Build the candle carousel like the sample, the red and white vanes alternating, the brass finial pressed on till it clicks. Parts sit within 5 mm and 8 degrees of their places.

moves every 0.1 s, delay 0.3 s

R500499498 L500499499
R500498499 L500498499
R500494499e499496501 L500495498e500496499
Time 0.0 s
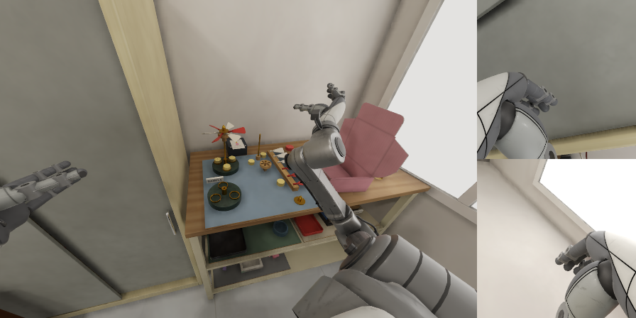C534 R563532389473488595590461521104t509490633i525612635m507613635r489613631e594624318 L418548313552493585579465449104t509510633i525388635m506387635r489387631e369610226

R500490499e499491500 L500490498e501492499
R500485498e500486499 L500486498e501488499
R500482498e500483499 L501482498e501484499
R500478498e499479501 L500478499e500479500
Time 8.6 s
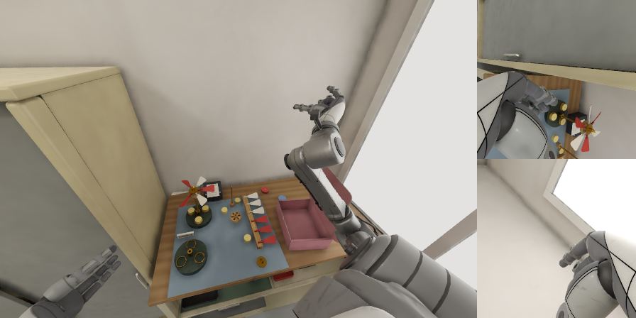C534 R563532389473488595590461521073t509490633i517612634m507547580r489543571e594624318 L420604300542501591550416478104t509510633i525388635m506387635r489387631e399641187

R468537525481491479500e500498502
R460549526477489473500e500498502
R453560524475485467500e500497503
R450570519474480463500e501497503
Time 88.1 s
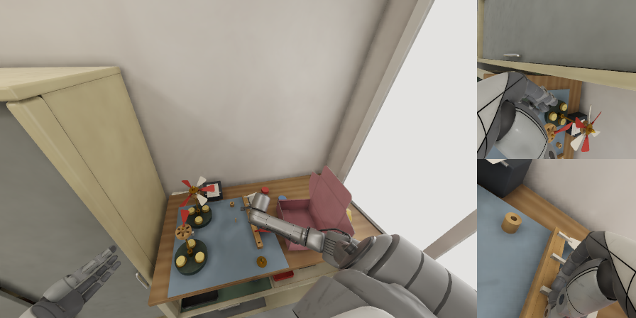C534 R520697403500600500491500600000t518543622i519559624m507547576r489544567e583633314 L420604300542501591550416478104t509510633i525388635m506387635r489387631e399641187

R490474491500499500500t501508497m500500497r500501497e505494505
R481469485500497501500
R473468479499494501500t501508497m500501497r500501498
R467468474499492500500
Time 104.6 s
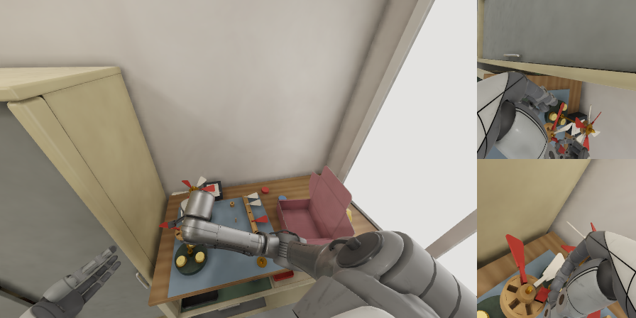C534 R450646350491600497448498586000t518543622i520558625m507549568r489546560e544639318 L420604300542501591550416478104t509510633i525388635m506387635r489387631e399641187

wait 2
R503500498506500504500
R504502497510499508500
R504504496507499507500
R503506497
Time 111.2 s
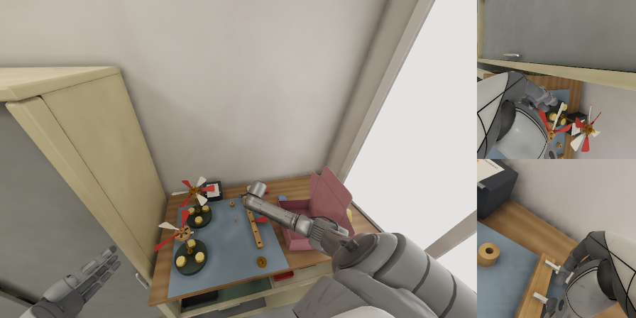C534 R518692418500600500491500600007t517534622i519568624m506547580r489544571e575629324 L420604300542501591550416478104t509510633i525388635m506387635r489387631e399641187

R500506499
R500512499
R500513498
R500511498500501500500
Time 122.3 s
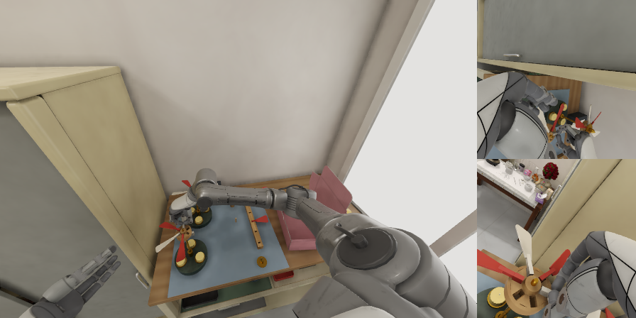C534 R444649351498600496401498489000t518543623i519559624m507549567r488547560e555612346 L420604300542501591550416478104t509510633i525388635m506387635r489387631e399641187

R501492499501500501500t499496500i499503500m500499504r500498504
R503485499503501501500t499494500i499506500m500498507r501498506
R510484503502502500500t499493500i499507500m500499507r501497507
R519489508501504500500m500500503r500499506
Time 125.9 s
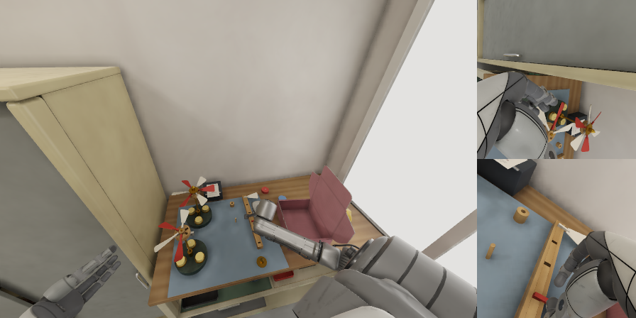C534 R524692389500600500490500600007t517534623i518568624m507547580r489543571e591636302 L420604300542501591550416478104t509510633i525388635m506387635r489387631e399641187

hold
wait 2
R500506499
R500512499
R500514499
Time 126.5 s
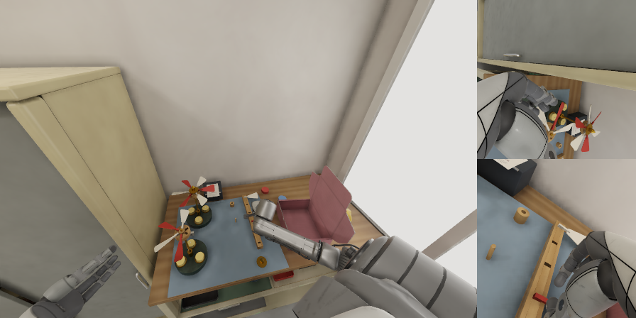C534 R523692389500600500490500600007t517534623i518568624m507547580r489543571e590636302 L420604300542501591550416478104t509510633i525388635m506387635r489387631e399641187

R500511499
hold
R500501499
hold
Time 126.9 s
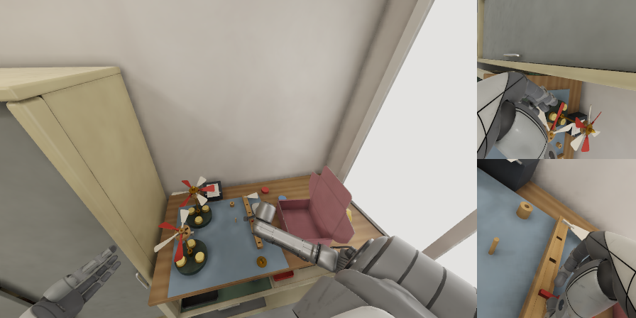C534 R523697389500600500490500600007t517534623i518568624m507547580r489543571e589637301 L420604300542501591550416478104t509510633i525388635m506387635r489387631e399641187

hold
Rt500503500i500497500
Rt501506500i501494500
hold
Rt501506500i501494500
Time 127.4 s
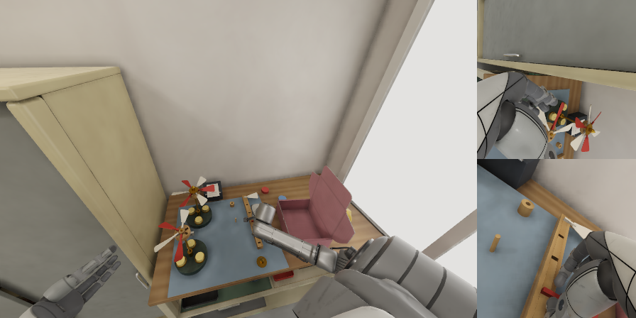C534 R523698389500600500490500600007t517534623i518568624m507547580r489543571e588637301 L420604300542501591550416478104t509510633i525388635m506387635r489387631e399641187

Rt501506500i501494500
Rt501506500i500494500
Rt500502499i500498499
Rt501505497i501496497m500500499r500500499
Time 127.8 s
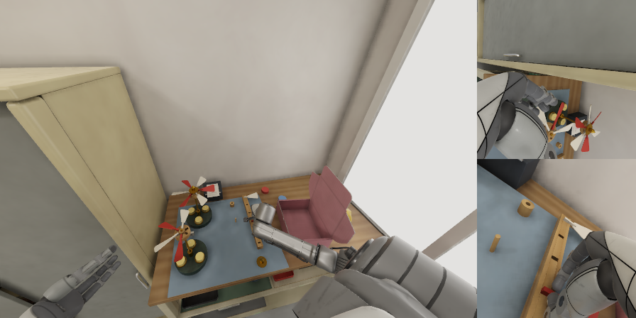C534 R523698389500600500490500600000t518541623i519561624m507547580r489543571e588637301 L420604300542501591550416478104t509510633i525388635m506387635r489387631e399641187

Ri501495496m500500497r500500497
Rt501506498i501495498m500500496
Rt501507498r500500497
R500498499i501495498m500500497r500500497
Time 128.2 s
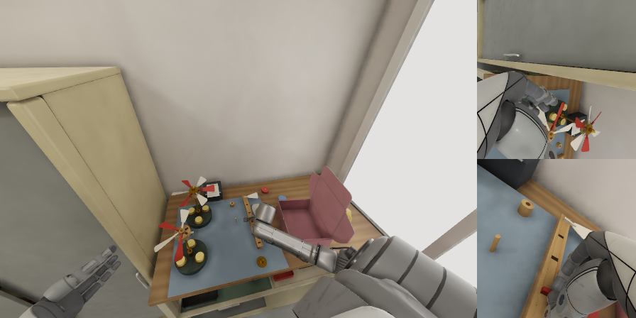C534 R523698389500600500490500600000t518542622i520558624m507547579r489543570e588637301 L420604300542501591550416478104t509510633i525388635m506387635r489387631e399641188

R500495499t501508497m500500497r500500497
R500490499
R501485499t501509496i501493496m500500497r500501497
R500481498
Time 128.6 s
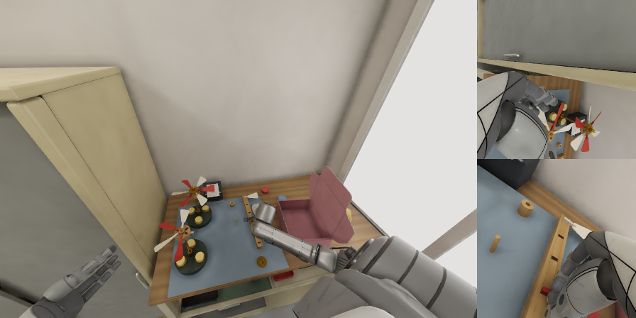C534 R523698389500600500490500600000t518543623i520558624m507547575r489543566e588637301 L420604300542501591550416478104t509510633i525388635m506387635r489387631e399641188

R494476495500499500500t501509496i501492496m500500497r500501498
R486472492500498500500t501509497m500500497r500501498e500496509
R475469487500496499500e496497511
R467467482500494499500t501509496m500501498r500501498e491499512
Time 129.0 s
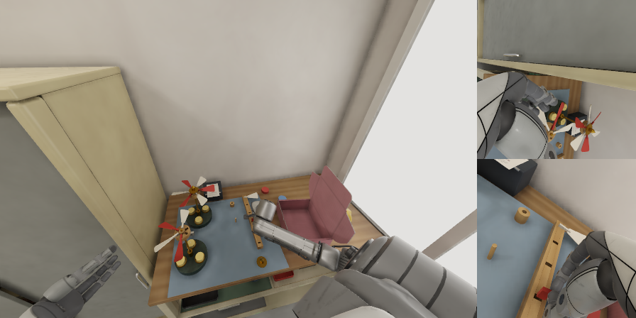C534 R523691388500600500490500600000t518543623i520558624m507547572r489544563e590636302 L420604300542501591550416478104t509510633i525388635m506387635r489387631e399641187

R463468479500492500500
R462470478500492500500
R462472477499492499500
R461473477499492499500
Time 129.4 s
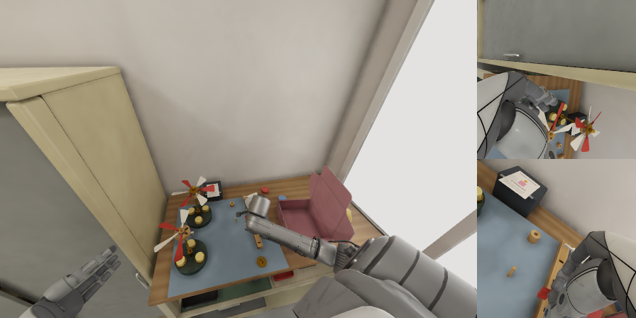C534 R512678382501600501483499599000t518543623i519559624m507548569r489545561e589635305 L420604300542501591550416478104t509510633i525388635m506387635r489387631e399641187

R461474478500492500500
R460474478500492500500e473501516
R460474477499492500500e470500518
R460475477499492500500e467500516
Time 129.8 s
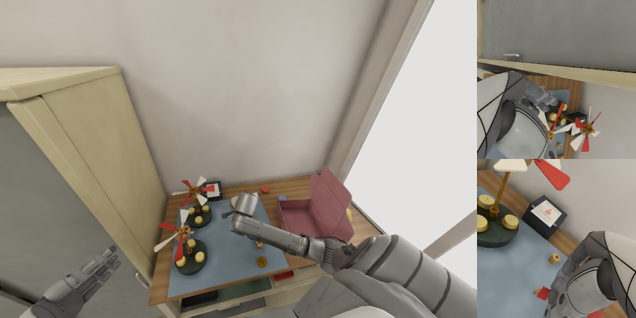C534 R495666373502600501472500596000t518543623i519559624m507548568r489546560e581637310 L420604300542501591550416478104t509510633i525388635m506387635r489387631e399641187

R461476477500492500500
R460476477500492499500
R460476476500492499500
R459476477500492500500
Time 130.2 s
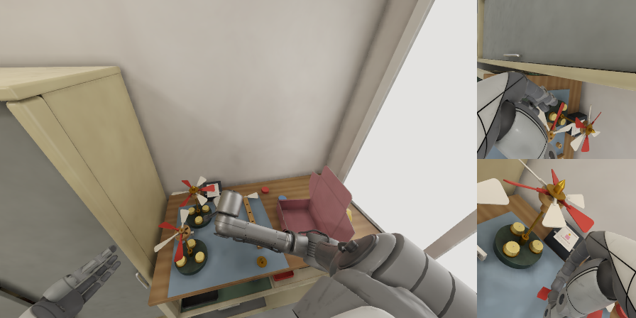C534 R478656364502600501461500592000t518543623i519559624m507548568r489546560e568637316 L420604300542501591550416478104t509510633i525388635m506387635r489387631e399641187

R461479478499493500500e460495511
R464482479499495500500t501509496m500501499r500501500e463494509
R473488484500497500500t501509496
R482495489t501509496
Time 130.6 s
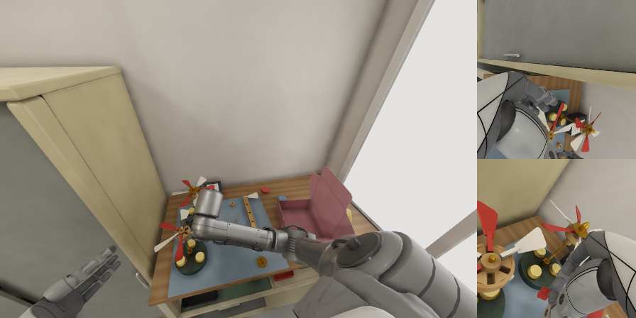C534 R461646354503600501450500587000t518543623i519559624m507548568r489546560e552637321 L420604300542501591550416478104t509510633i525388635m506387635r489387631e399641187

R492499494t501509496
Rt500509496
R501499499t500509496
Rt500509496
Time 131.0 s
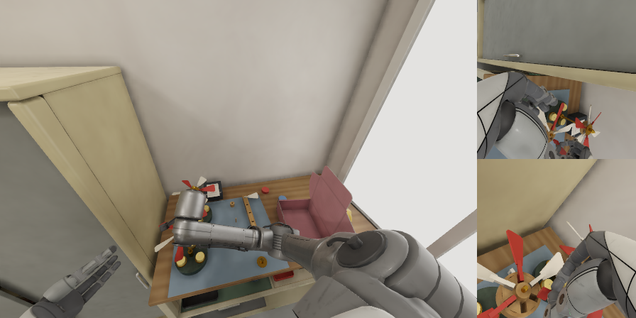C534 R450643348503600501447501585000t518543623i519559624m507549567r489547560e539635323 L420604300542501591550416478104t509510633i525388635m506387635r489387631e400641187

Rt500509496
Rt500509496
R502499500t500509496
R503500500t500509496
Rt500509496
Rt500509496
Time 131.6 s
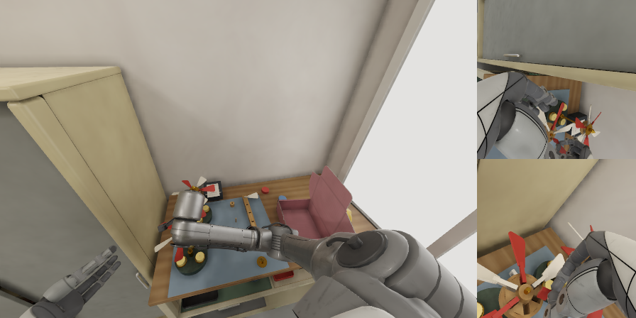C534 R450643348503600501447501585000t518543623i519559624m507549567r489547560e538635323 L420604300542501591550416478104t509510633i525388635m506387635r489387631e399641187

Rt500509496
Rt500509496
R501500500498499502500t500509496
R501503499495497506500t500509496
R502506499495497506500t500509496
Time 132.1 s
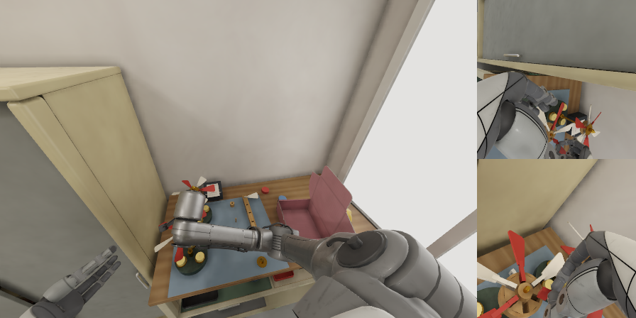C534 R450643348503600501447501585000t518543623i519559624m507549567r489547560e539635323 L420604300542501591550416478104t509510633i525388635m506387635r489387631e399641187

R502507499t500509496
R501505499499500501500t500509496
Rt500509496
Rt500509496
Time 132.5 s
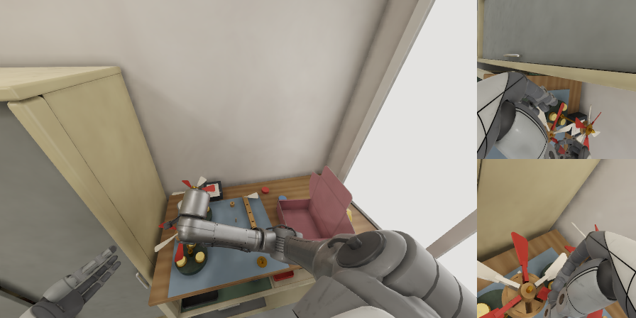C534 R450644348497600496445502583000t518543623i519559624m507549567r489547560e542637321 L420604300542501591550416478104t509510633i525388635m506387635r489387631e399641187

Rt500509496
Rt500509496
R502502500t500509496
R502506500t500509496
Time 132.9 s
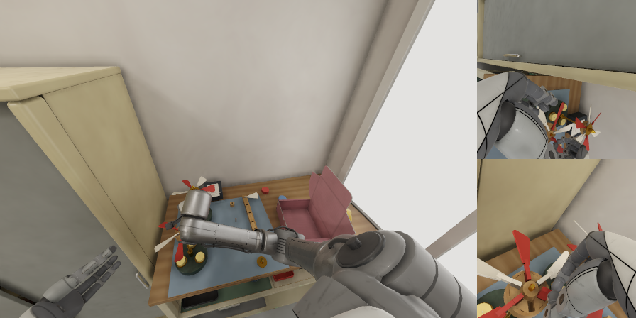C534 R450646348496600495445502583000t518543623i519559624m507549567r489547560e543637321 L420604300542501591550416478104t509510633i525388635m506387635r489387631e399641187

R502507500t500509496
R501506499t500509496
R500503500500496500500t500509496
R500501501500490500500t500509496
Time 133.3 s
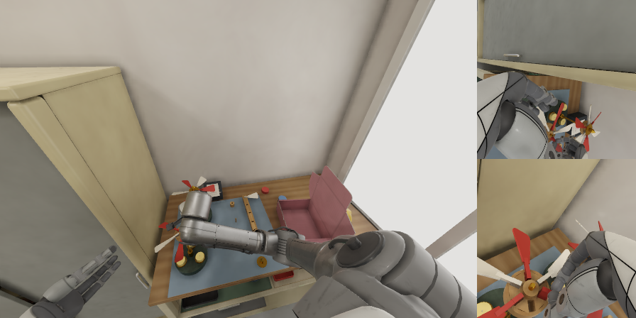C534 R450647348497600495445502583000t518543623i519559624m507549567r489547560e543638320 L420604300542501591550416478104t509510633i525388635m506387635r489387631e399641187

R499499502500485500500t500509496
R498499503500483501500t500509496
R498499503500481501500t500509496
R498499502500481500500t500509496
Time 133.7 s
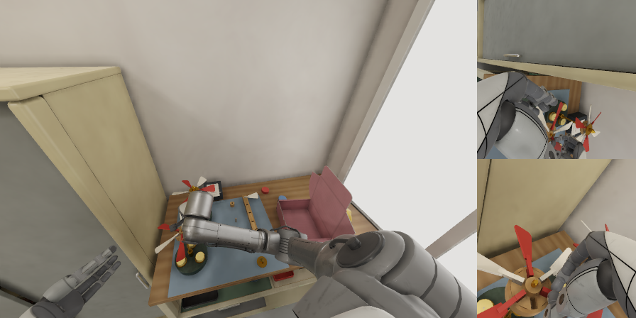C534 R450649349497600495437502578000t518543623i519559624m507549567r489547560e545637321 L420604300542501591550416478104t509510633i525388635m506387635r489387631e399641187

R497499502500480500500t500509496
R497499502500480501500t500509496
R497499502500481501500t500509496
R497498501499481501500t500509496
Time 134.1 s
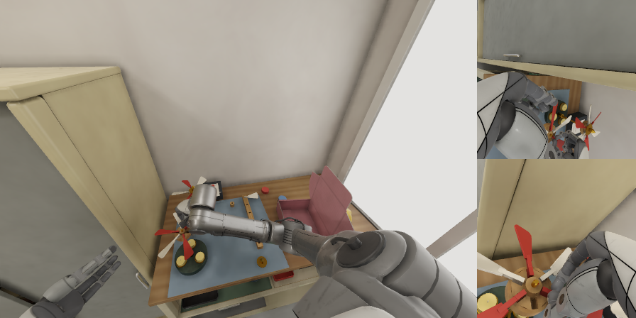C534 R448649350499600495418502557000t518543623i519559624m507549567r489547560e549633326 L420604300542501591550416478104t509510633i525388635m506387635r489387631e399641187

R497499500499481500500t500509496
R496499500500481500500t500509496
R496499500500481500500t500509496
R497499500500481500500t500509496
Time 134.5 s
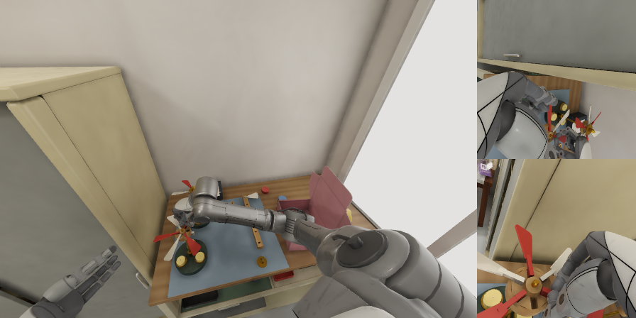C534 R446649350500600494405502532000t518543623i519559624m507549567r489547560e552627333 L420604300542501591550416478104t509510633i525388635m506387635r489387631e399641187

R497499499500481501500t500509496
R496498499499480501500t500509496
R497499498499482500500t500509496
R497499498500484500500t500509496
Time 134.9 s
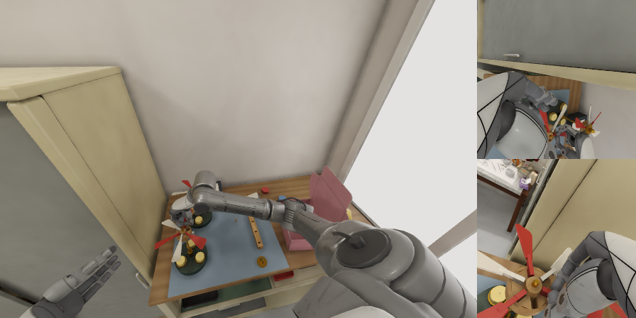C534 R445649351502600495400502503000t518543623i519559624m507549567r489547560e552621339 L420604300542501591550416478104t509510633i525388635m506387635r489387631e399641187

R498499498500488500500t500509496
Rt500509496
Rt500509496
Rt500509496
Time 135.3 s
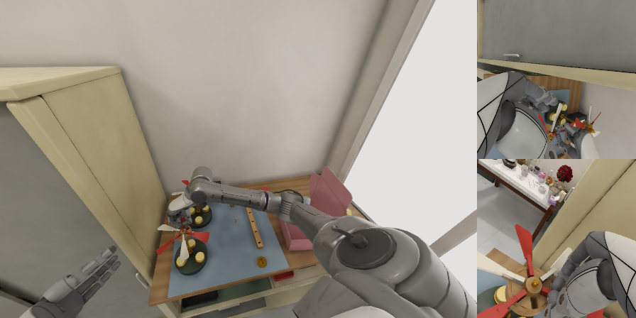C534 R443649350503600495402502478000t518543623i519559624m507549567r489547560e550616343 L420604300542501591550416478104t509510633i525388635m506387635r489387631e399641187

Rt500509496
Rt499509496
Rt500505498i501496498
R500499499499500500500t500501500i500499500
R501499500498500500500t500499500i500501500
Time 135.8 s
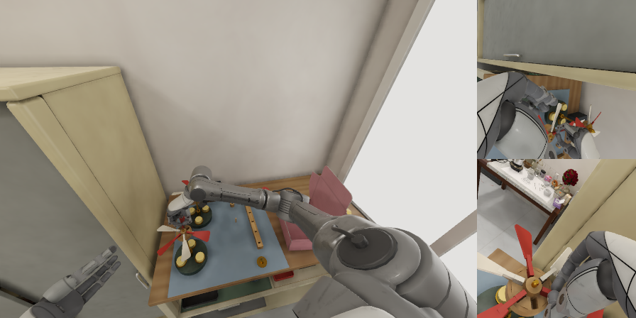C534 R443649350503600495403502476000t518543623i519559624m507549567r489547560e549615344 L420604300542501591550416478104t509510633i525388635m506387635r489387631e399641187

R501499500498500499500
R501495499t500498500i500502500
R501487498502500501500t499496500i499504500m500499505r500498504
R507484500503501501500t499493500i499507500m500499506r500497507
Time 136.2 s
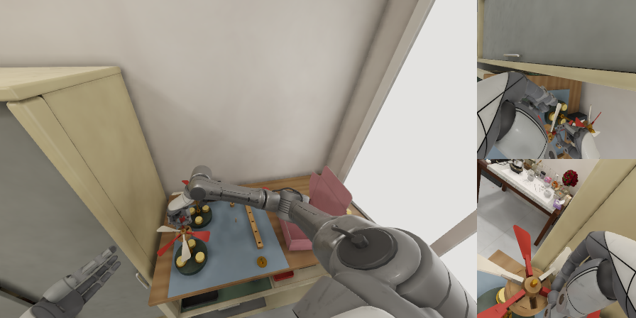C534 R443649350504600493403502476000t518543623i519559624m507549567r489547560e549615344 L420604300542501591550416478104t509510633i525388635m506387635r489387631e399641187

R519487504502502500500t499493499i499506499m500500506r500498508
R531495509501506500500m500501505r500499506
R540503514500513500500r500500504
R544510517500517500500
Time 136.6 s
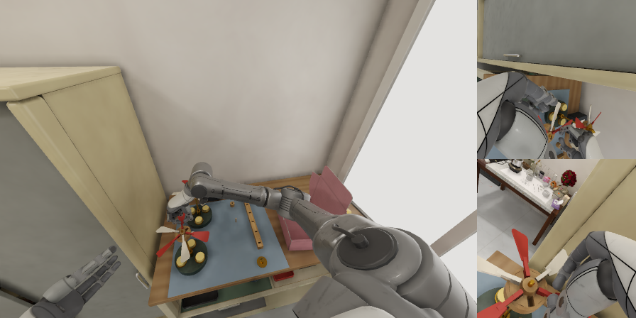C534 R445644350503600495403502476003t517537623i518565624m507548572r489544565e550613345 L420604300542501591550416478104t509510633i525388635m506387635r489387631e400641187

R542512518501519500500m499500502
R538513519501519500500r500500501
R536515521501519499500m500500502
R534516522501520499500m500500502
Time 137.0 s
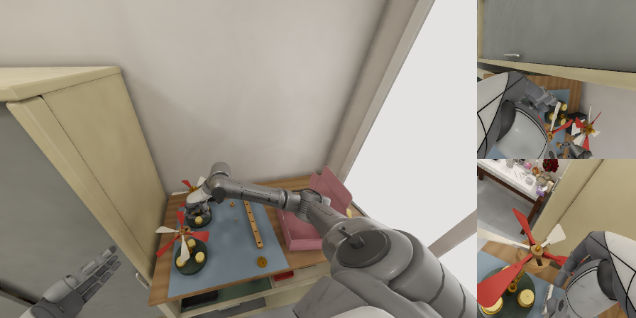C534 R461646357502600495400502496008t517534622i518567623m507549576r489544571e565614342 L420604300542501591550416478104t509510633i525388635m506387635r489387631e399641187

R533517523501520499500
R532517525501519500500m500499501
R531517526501519500500m500499501
R529517526501520499500m500499501
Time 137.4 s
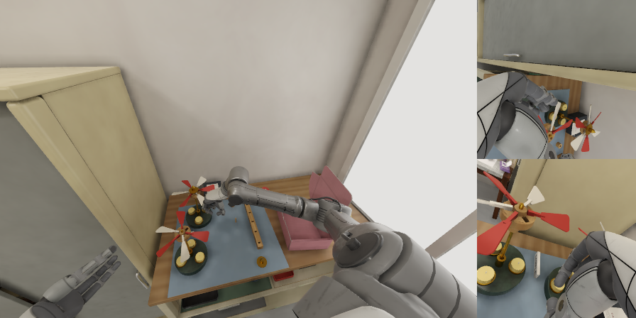C534 R476653366501600495403502525008t517534622i518567624m507548579r489544571e580617335 L420604300542501591550416478104t509510633i525388635m506387635r489387631e399641187

R528518528502520499500
R526518529502519499500
R525518530501520499500
R523518531501520500500
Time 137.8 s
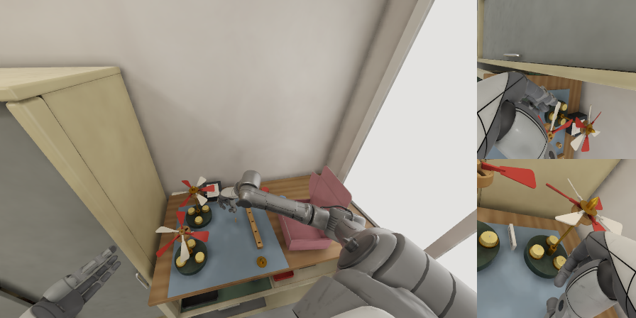C534 R489660378500600496414503551007t517534622i518567624m507547580r489544571e587620328 L420604300542501591550416478104t509510633i525388635m506387635r489387631e399641187

R522519532502520500500
R521519533502519499500
R518518534502519499500
R516518535502520499500
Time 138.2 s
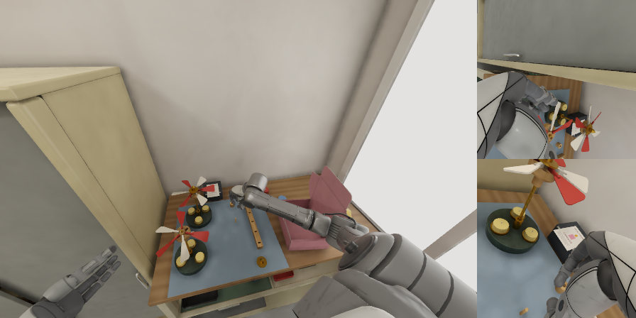C534 R499669391499600496433502574007t517534622i518567624m507547580r489544571e588624323 L420604300542501591550416478104t509510633i525388635m506387635r489387631e399641187

R515519535502520499500
R513519536502520499500
R511518537502520500500
R509519538501518500500
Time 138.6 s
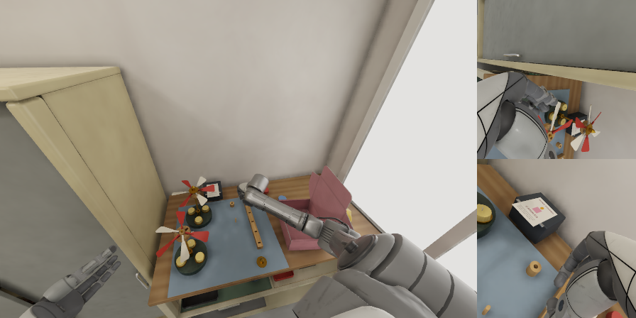C534 R508677406500600498457502590007t517534622i518567624m507547580r489544571e582628321 L420604300542501591550416478104t509510633i525388635m506387635r489387631e399641187

R508521540501516499500
R505519537502512499500
R502516527502507499500
R501509516
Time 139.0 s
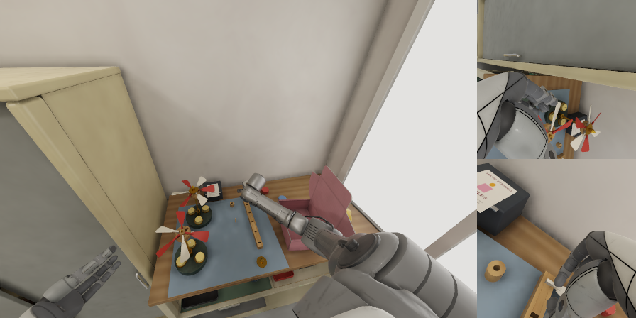C534 R513686423499600498483501598007t517534622i518567624m507547580r489544571e570631324 L420604300542501591550416478104t509510633i525388635m506387635r489387631e399641187

R499503506
hold
hold
hold
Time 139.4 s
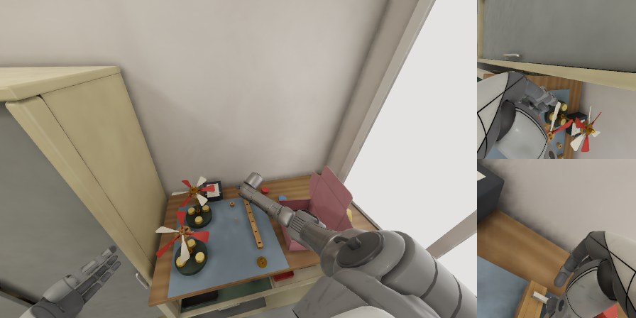C534 R515692433500600499492501600007t517534622i518567624m507547580r489544571e559628330 L420604300542501591550416478104t509510633i525388635m506387635r489387631e399641187

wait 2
R499499499
hold
R499498499
hold
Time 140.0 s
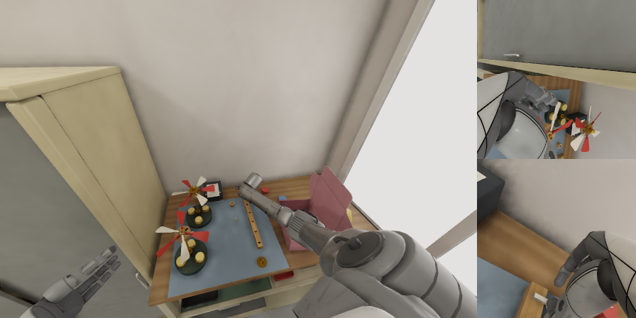C534 R514692433500600500492500600007t517534622i518567624m507547580r489544571e558628330 L420604300542501591550416478104t509510633i525388635m506387635r489387631e399641187

hold
R501506498
R502512497
R501514497
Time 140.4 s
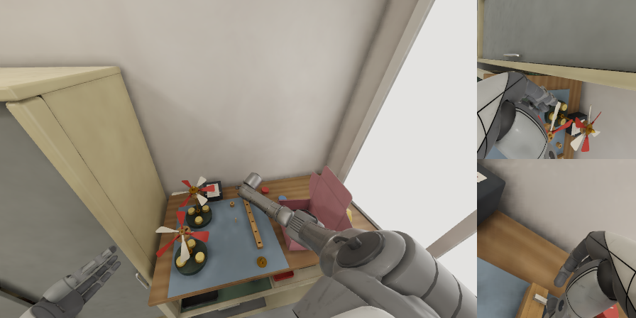C534 R514692433500600500492500600007t517534622i518567624m507547580r489544571e558628331 L420604300542501591550416478104t509510633i525388635m506387635r489387631e399641187

R501511498
hold
hold
R500499499
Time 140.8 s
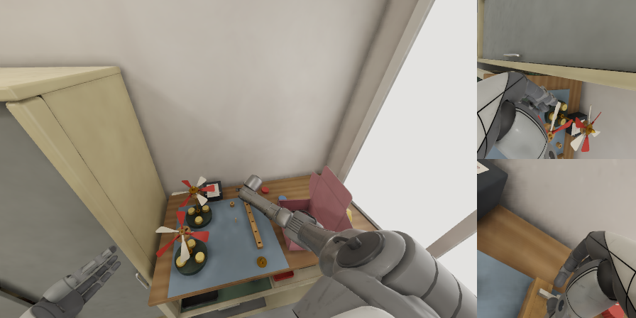C534 R514696433500600500491500600007t517534622i518567624m507547580r489544571e556629330 L420604300542501591550416478104t509510633i525388635m506387635r489387631e399641187

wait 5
R501498498
hold
hold
R500499499
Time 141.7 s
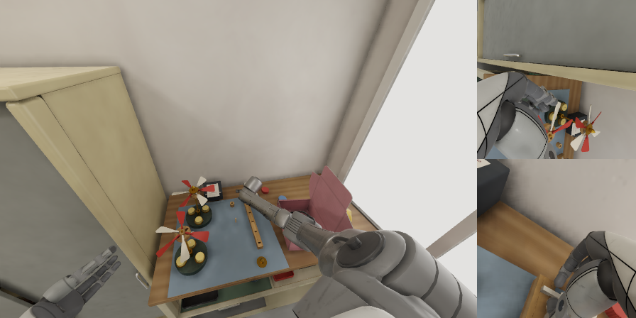C534 R514698433500600500492500600007t517534622i518567624m507547580r489544571e556629330 L420604300542501591550416478104t509510633i525388635m506387635r489387631e399641187

hold
Rt500503500i500497500
Rt501504500i501495500
Rt501504500
Rt501504500i501495500
Rt501504500i500495500
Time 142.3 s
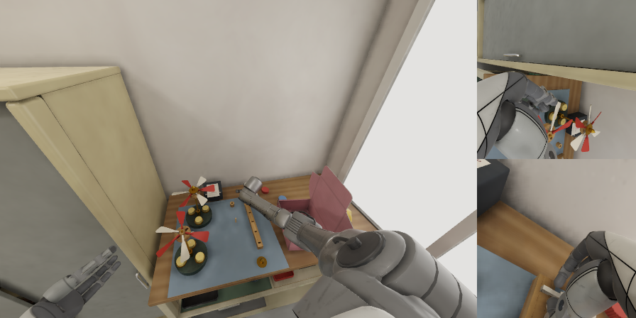C534 R515698433500600500492500600005t517535622i518566624m507547580r489544571e556629330 L420604300542501591550416478104t509510633i525388635m506387635r489387631e399641187

Rt501504500i500495500
Rt500504500i500495500
Rt501504501i500500499
Rt500501500i500498499
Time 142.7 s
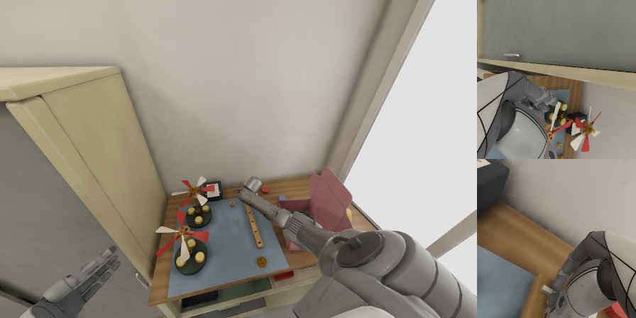C534 R515698433500600500492500600000t518540622i519560624m507547580r489544571e556629330 L420604300542501591550416478104t509510633i525388635m506387635r489387631e399641187

Rt500504498i501495497m500500498r500500498
Rt500503498m500500496r500500497
Rt500504498i501494498r500500497
Rt500505498m500500497r500500497
